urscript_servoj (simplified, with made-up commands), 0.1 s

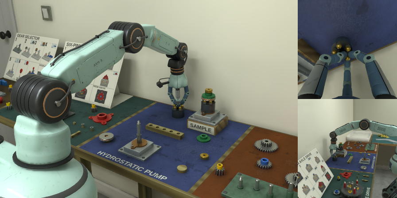R joints -1 62 47 0 59 -30, 687 15 57, 8 1 -100, 85 51 7, 7, tips 0 -10 146, 10 6 146, -12 7 146. Torso joints 283. Base. Camera -508 -736 657, 73 57 -38, 60 -80 -3
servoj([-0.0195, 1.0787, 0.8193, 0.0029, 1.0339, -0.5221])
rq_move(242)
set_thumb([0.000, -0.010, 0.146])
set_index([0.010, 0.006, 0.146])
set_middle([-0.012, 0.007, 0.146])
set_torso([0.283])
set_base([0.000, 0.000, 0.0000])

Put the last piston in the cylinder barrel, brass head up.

servoj([-0.0198, 1.0949, 0.7811, 0.0018, 1.0732, -0.5213])
rq_move(255)
set_thumb([0.000, -0.008, 0.145])
set_index([0.007, 0.005, 0.144])
set_middle([-0.008, 0.005, 0.144])
